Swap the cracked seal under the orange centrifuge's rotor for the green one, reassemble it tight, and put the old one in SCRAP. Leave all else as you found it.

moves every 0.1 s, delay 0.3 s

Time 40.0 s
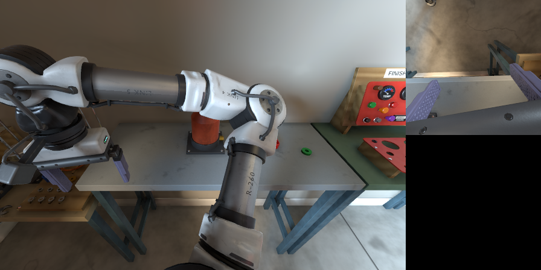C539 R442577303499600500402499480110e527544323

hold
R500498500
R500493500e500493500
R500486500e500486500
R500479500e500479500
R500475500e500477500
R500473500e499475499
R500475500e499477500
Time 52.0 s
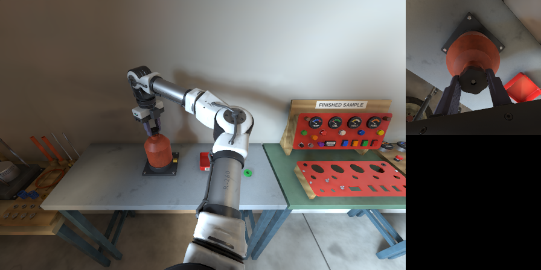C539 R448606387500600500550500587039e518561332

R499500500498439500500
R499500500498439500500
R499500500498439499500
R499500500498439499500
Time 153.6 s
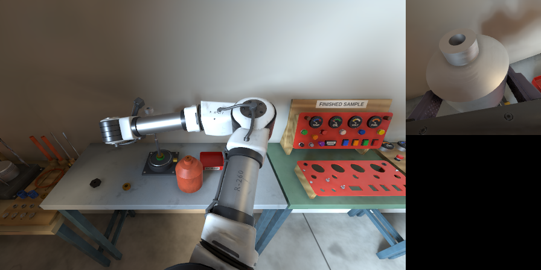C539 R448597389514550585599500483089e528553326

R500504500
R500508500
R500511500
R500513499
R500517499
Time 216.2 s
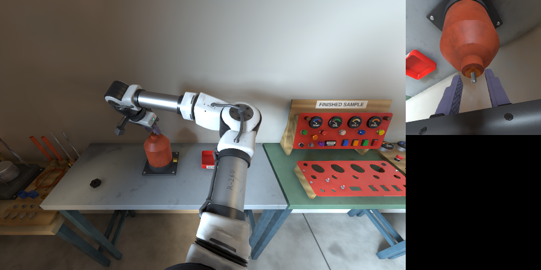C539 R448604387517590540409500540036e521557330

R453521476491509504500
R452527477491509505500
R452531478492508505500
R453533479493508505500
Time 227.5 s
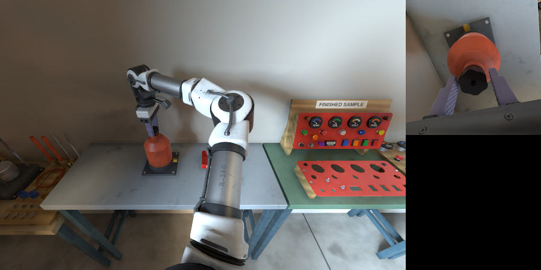C539 R448605387500600500493500400049e517550329

R500500500500437500500
R499500500500437501500
R500500500499437500500
R500500500499437500500
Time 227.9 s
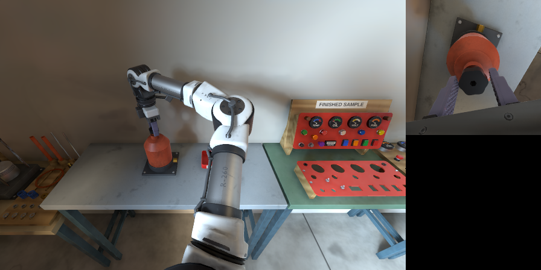C539 R448605387500600500561500421049e517553330

R500500500499436500500
R500500500500436500500
R500500500500437500500
R500500500499437500500
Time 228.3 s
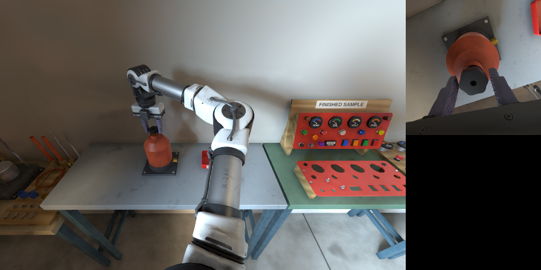C539 R448605387500600500600500496049e518557331

R500500500499437500500
R500501500499437500500
R499500500499437501500
R500500500499437500500
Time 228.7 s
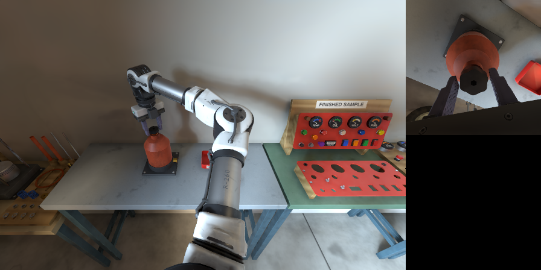C539 R448605387500600500567500574049e518560332

R500500500500436500500
R500500500500436500500
R500500500499437500500
R500500500499437500500
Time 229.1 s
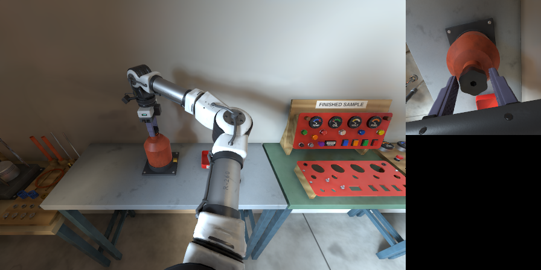C539 R448605387500600500487500599049e518562332

R499500500499437500500
R500500500499437500500
R500500500499437500500
R500500500499441500479
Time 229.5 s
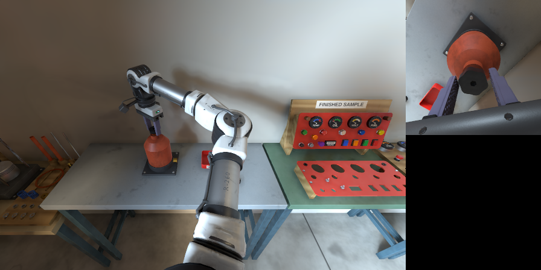C539 R448605387500600500415500553049e518564333

R500500500500461500500
R500500500500483500500
hold
hold
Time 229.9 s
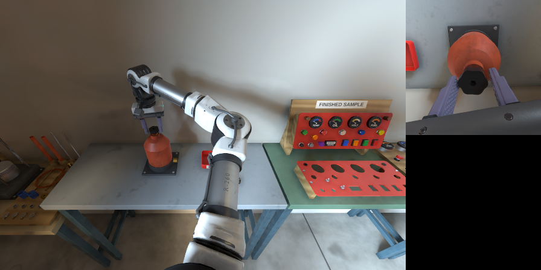C539 R448605387500600500404500471049e517566333

hold
R499500500500504500500
R500500500500524500500e500489498
R500500500500547500500
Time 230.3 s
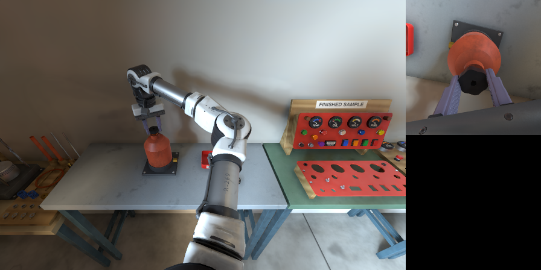C539 R448605387500600500410500457039e518566333

R500500500501561500500
R500500500501563500500
R500500500501563500500
R500500500501563500500
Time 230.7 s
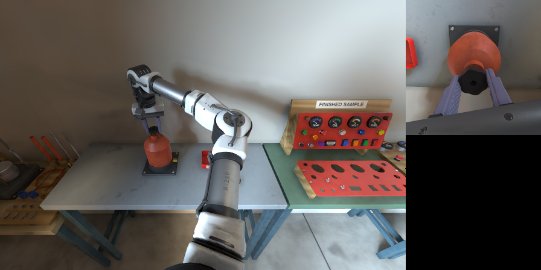C539 R448605387500600500401500487039e518563332

R500500500501563500500
R500500500501563499500
R500500500501564499500
R500500500501564499500
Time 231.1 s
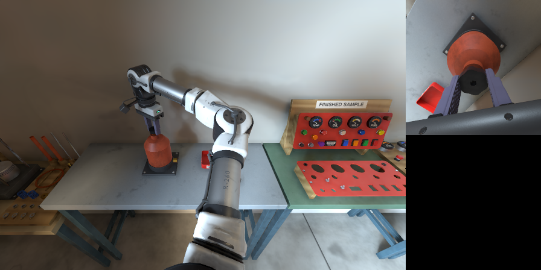C539 R448605387500600500426500567039e518561332

R500500500501564500500
R500500500501563500500e500496499
R500500500501563499500
R500500500501563499500
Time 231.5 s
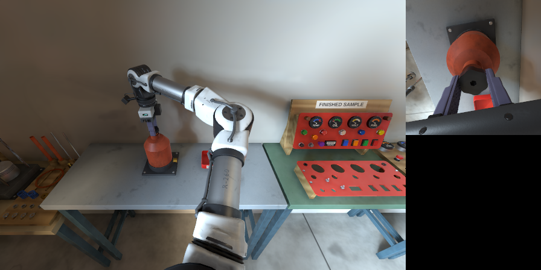C539 R448605387500600499504501600039e518558331

R500500500501563499500
R500500500501564499500
R500500500501564498500
R500500500501563498500
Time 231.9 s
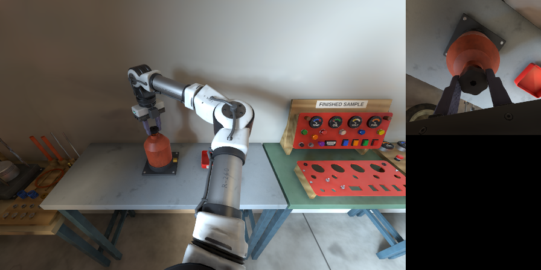C539 R448605387499600499579501561039e518556330

R500500500501563498500
R501500500500563498500e497494499
R500500500500564499500e498501501
R500500500500564499500e499505502
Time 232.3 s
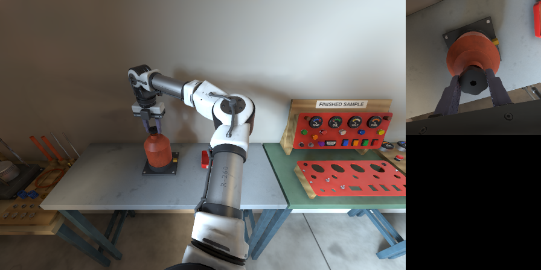C539 R448605387499600500598501479039e517551329

R500500500500564499500
R500500500500559499510
R500500500500539499500
hold
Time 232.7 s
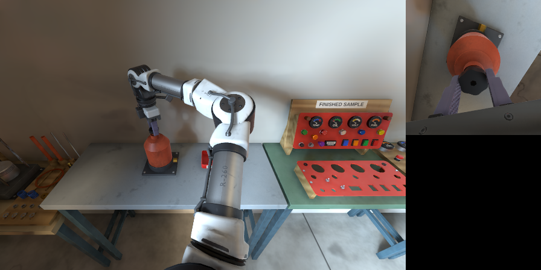C539 R448605387499600500546501411039e517551329

R500500500500503500500
hold
hold
hold
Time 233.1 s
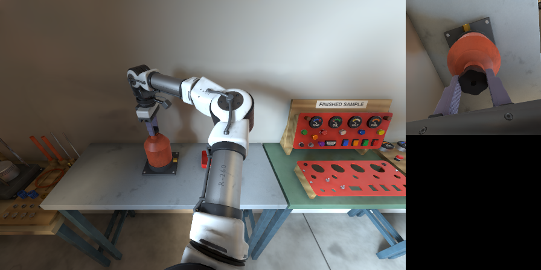C539 R448605387500600500492500400040e517549328

hold
R501500500499476500500
R501501500499451500500
R500501500499438500500
R500501500500437500500
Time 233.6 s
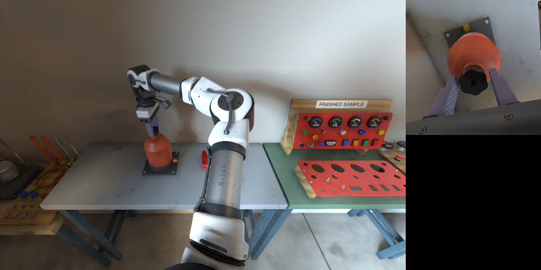C539 R448605387500600500493500400049e517549328

R499500500500437500500
R500500500500437500500
R500500500499437500500
R500500500499436500500
